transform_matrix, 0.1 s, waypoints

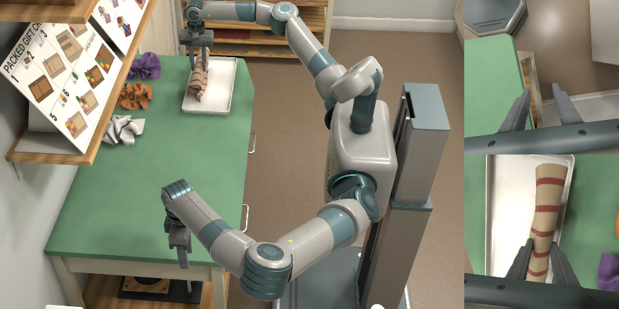R 629 -618 891, 0 0 -100, 100 -1 0, 34. L 532 326 896, -1 0 -100, 1 100 0, 44. Base. Camera 288 1256 2195, 8 -72 -69, -100 -10 -2
right matrix: 0.005 1.000 0.000 0.629 1.000 -0.005 0.005 -0.618 0.005 0.000 -1.000 0.891; gripper: 0.034
left matrix: -1.000 0.013 -0.006 0.532 0.013 1.000 0.003 0.326 0.006 0.003 -1.000 0.896; gripper: 0.044
base: 0.000 0.000 0.000

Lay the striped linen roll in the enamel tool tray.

right matrix: -0.006 1.000 0.000 0.604 1.000 0.006 0.001 -0.618 0.001 0.000 -1.000 0.874; gripper: 0.031
left matrix: -1.000 0.014 0.006 0.532 0.014 1.000 0.008 0.327 -0.006 0.008 -1.000 0.896
